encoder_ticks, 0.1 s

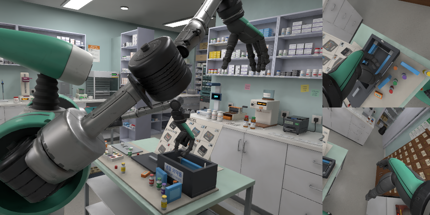R joints 135 16 -81 44 -95 99 -152, 568 -136 556, -1 0 -100, 100 0 -1, 96, tips 15 -12 123, 21 106 124, 4 106 125, -13 107 122, -28 104 102. L joints 82 39 -62 86 69 -97 36, 546 176 182, -38 4 -92, -92 8 38, 21, tips 15 -29 124, 24 -65 125, 6 -65 126, -10 -41 65, -21 -39 59. Torso joints 283. Base. Camera 96 -665 523, 38 91 -15, 93 -38 4
3581,2233,1127,2550,967,3175,314,96,15,-12,123,21,106,124,4,106,125,-13,107,122,-28,104,102,2978,2487,1346,3025,2829,942,2452,21,15,-29,124,24,-65,125,6,-65,126,-10,-41,65,-21,-39,59,283,0,0,2048

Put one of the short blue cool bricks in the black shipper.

3581,2234,1127,2551,967,3175,315,96,15,-12,123,21,106,124,4,106,125,-13,107,122,-28,104,102,2942,2522,1360,3120,2836,1008,2352,20,15,-29,124,23,-66,126,6,-65,126,-10,-40,66,-21,-39,59,283,0,0,2048
